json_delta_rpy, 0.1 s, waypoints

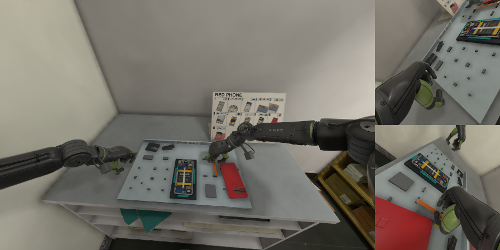R 492 -104 37, 0 0 -100, -1 100 0, 5, tips 17 32 106, 18 62 108, 6 44 74, -10 40 66, -22 39 59. L 419 300 70, 1 0 -100, -90 44 -1, 18, tips 17 -24 106, 17 -70 107, 6 -43 74, -10 -40 66, -21 -39 59. Base. Camera 109 7 560, 79 6 -61, 7 -100 0

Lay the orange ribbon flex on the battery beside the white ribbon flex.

{"right": {"position": {"x": -6.3, "y": 3.6, "z": -12.0}, "rotation": {"roll": 0.1, "pitch": -0.1, "yaw": -0.1}, "grip": 0.05, "thumb": {"thumb_x": 0.3, "thumb_y": 0.0, "thumb_z": -0.4}, "index": {"index_x": -0.3, "index_y": -0.5, "index_z": -0.7}, "middle": {"middle_x": -0.1, "middle_y": 0.7, "middle_z": -0.6}, "ring": {"ring_x": -0.1, "ring_y": 0.9, "ring_z": 0.0}, "little": {"little_x": 0.8, "little_y": 0.3, "little_z": -0.1}}, "left": {"position": {"x": 0.0, "y": 0.4, "z": -0.4}, "rotation": {"roll": 0.1, "pitch": 0.2, "yaw": -0.3}, "thumb": {"thumb_x": -0.1, "thumb_y": 0.2, "thumb_z": 0.0}, "index": {"index_x": -0.5, "index_y": -0.6, "index_z": -0.2}, "middle": {"middle_x": 0.0, "middle_y": 0.0, "middle_z": -0.6}, "ring": {"ring_x": -0.2, "ring_y": -0.2, "ring_z": -0.6}, "little": {"little_x": -0.5, "little_y": 0.0, "little_z": 0.5}}, "base": {"forward": 0.0, "left": -0.1, "turn_left": 0.0}}
